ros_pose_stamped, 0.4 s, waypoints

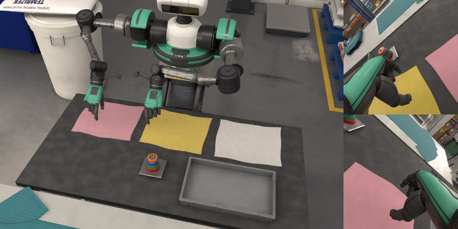R 396 -326 91, -1 0 -100, 100 3 -1, 41, tips 15 8 124, 15 85 125, 6 43 75, -10 40 67, -21 39 59. L 371 -78 101, 0 0 -100, -100 -2 0, 40, tips 15 -10 124, 15 -85 126, 6 -44 74, -10 -40 66, -21 -39 60. Base. Camera 1518 296 1193, -72 -17 -67, -24 97 1
right_pose: {position: {x: 0.3956, y: -0.3255, z: 0.0908}, orientation: {x: -0.696, y: -0.718, z: 0.001, w: 0.004}}
right_gripper: {position: 0.0412}
right_thumb: {thumb_x: 0.0149, thumb_y: 0.0081, thumb_z: 0.1245}
right_index: {index_x: 0.0152, index_y: 0.0851, index_z: 0.1255}
right_middle: {middle_x: 0.0059, middle_y: 0.0435, middle_z: 0.0747}
right_ring: {ring_x: -0.0099, ring_y: 0.0402, ring_z: 0.0666}
right_little: {little_x: -0.0213, little_y: 0.0386, little_z: 0.0593}
left_pose: {position: {x: 0.3715, y: -0.0782, z: 0.1009}, orientation: {x: 0.715, y: -0.699, z: 0.001, w: 0.001}}
left_gripper: {position: 0.0396}
left_thumb: {thumb_x: 0.0153, thumb_y: -0.0096, thumb_z: 0.1243}
left_index: {index_x: 0.0153, index_y: -0.0845, index_z: 0.1256}
left_middle: {middle_x: 0.0060, middle_y: -0.0439, middle_z: 0.0742}
left_ring: {ring_x: -0.0099, ring_y: -0.0399, ring_z: 0.0662}
left_little: {little_x: -0.0213, little_y: -0.0390, little_z: 0.0596}
base: {forward: 0.0000, left: 0.0000, turn_left: 0.000}

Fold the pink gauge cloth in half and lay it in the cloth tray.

right_pose: {position: {x: 0.3365, y: -0.4248, z: 0.0681}, orientation: {x: -0.696, y: -0.718, z: 0.003, w: 0.007}}
right_gripper: {position: 0.0409}
right_thumb: {thumb_x: 0.0142, thumb_y: 0.0083, thumb_z: 0.1244}
right_index: {index_x: 0.0152, index_y: 0.0852, index_z: 0.1255}
right_middle: {middle_x: 0.0057, middle_y: 0.0434, middle_z: 0.0742}
right_ring: {ring_x: -0.0100, ring_y: 0.0402, ring_z: 0.0668}
right_little: {little_x: -0.0212, little_y: 0.0385, little_z: 0.0587}
left_pose: {position: {x: 0.3354, y: -0.1919, z: 0.0739}, orientation: {x: 0.714, y: -0.700, z: 0.003, w: 0.003}}
left_gripper: {position: 0.0414}
left_thumb: {thumb_x: 0.0153, thumb_y: -0.0082, thumb_z: 0.1242}
left_index: {index_x: 0.0153, index_y: -0.0854, index_z: 0.1256}
left_middle: {middle_x: 0.0060, middle_y: -0.0440, middle_z: 0.0744}
left_ring: {ring_x: -0.0100, ring_y: -0.0399, ring_z: 0.0664}
left_little: {little_x: -0.0208, little_y: -0.0390, little_z: 0.0598}
base: {forward: 0.0001, left: 0.0000, turn_left: 0.000}
